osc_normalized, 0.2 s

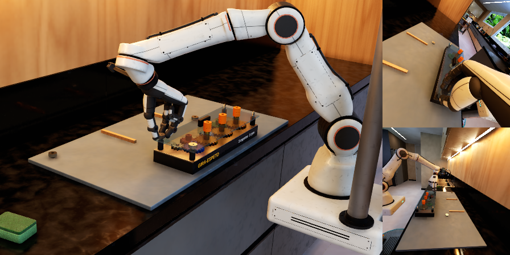R 558 191 113, 1 -1 -100, -19 -98 0, 16, tips 21 48 176, 34 85 178, 9 86 177, -14 59 81, -31 59 74. Base. Camera -362 1471 736, 50 -79 -36, -83 -55 5

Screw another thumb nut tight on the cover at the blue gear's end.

[0.004, -0.001, -0.001, 0.001, -0.006, -0.666, 0.98, -0.002, -0.008, 0.000, 0.000, 0.000, 0.000, 0.000, 0.000, 0.000, -0.004, 0.006, -0.005, -0.003, 0.006, -0.009, 0.000, 0.000, 0.000]
